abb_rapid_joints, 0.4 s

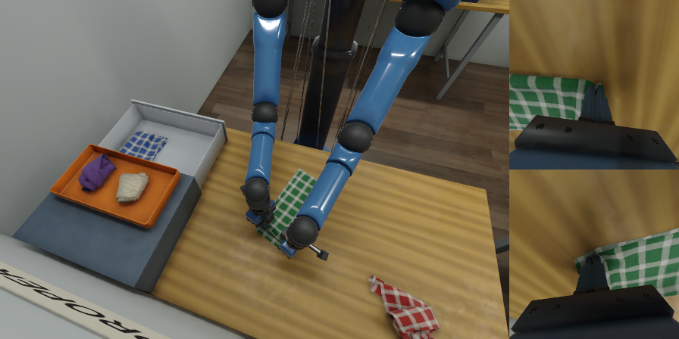R joints -15 31 69 5 -95 -52, 610 -54 16, 5 11 -99, -93 38 -1, 2. L joints -13 47 40 7 -87 -100, 659 55 15, -4 -11 -99, 93 -38 0, 2. Torso joints 649. Base. Camera 909 60 885, -49 -22 -84, -35 94 -4
T_ROB_R: MoveAbsJ [-14.8,30.8,68.8,5.4,-95.1,-52.5], vmax, fine, tool0;
T_ROB_R: g_MoveTo 2.2;
T_ROB_L: MoveAbsJ [-12.9,46.9,39.6,6.8,-87.4,-99.8], vmax, fine, tool0;
T_ROB_L: g_MoveTo 2.3;
Set_torso [648.8];
Set_base [0.0,0.0,0.0];

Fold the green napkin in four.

T_ROB_R: MoveAbsJ [-14.6,31.3,68.0,5.5,-95.1,-52.7], vmax, fine, tool0;
T_ROB_R: g_MoveTo 14.2;
T_ROB_L: MoveAbsJ [-12.9,47.2,38.3,6.9,-86.8,-99.8], vmax, fine, tool0;
T_ROB_L: g_MoveTo 3.2;
Set_base [0.0,0.1,0.0];
